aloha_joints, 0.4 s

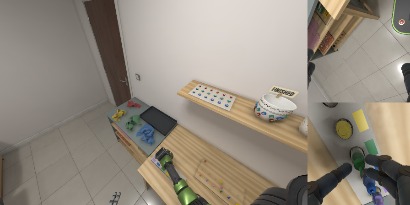R joints -23 2 77 -35 -78 -88, 449 -119 864, -5 8 -100, -46 88 10, 19, tips 0 -19 145, 12 18 146, -12 18 146. L joints -6 -56 137 0 -92 1, 166 212 1011, 48 -5 -88, -87 8 -48, 126, tips 0 75 145, 12 -74 147, -12 -74 147. Torso joints 829. Base. Camera 116 -3 1845, 76 -3 -65, -4 -100 0
[-0.105, -0.983, 2.397, 0.005, -1.611, 0.014, 1.00, 0.000, 0.075, 0.145, 0.012, -0.074, 0.147, -0.012, -0.074, 0.147, -0.396, 0.028, 1.344, -0.615, -1.363, -1.530, 0.15, 0.000, -0.019, 0.145, 0.012, 0.018, 0.146, -0.012, 0.018, 0.146, 0.829, 0.000, 0.000, 0.000]

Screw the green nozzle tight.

[-0.104, -0.983, 2.397, 0.005, -1.610, 0.013, 1.00, 0.000, 0.075, 0.145, 0.012, -0.074, 0.147, -0.012, -0.074, 0.147, -0.328, -0.083, 1.463, -0.315, -0.834, -2.576, 0.15, 0.000, -0.019, 0.145, 0.012, 0.017, 0.146, -0.012, 0.018, 0.146, 0.829, 0.000, 0.000, 0.000]
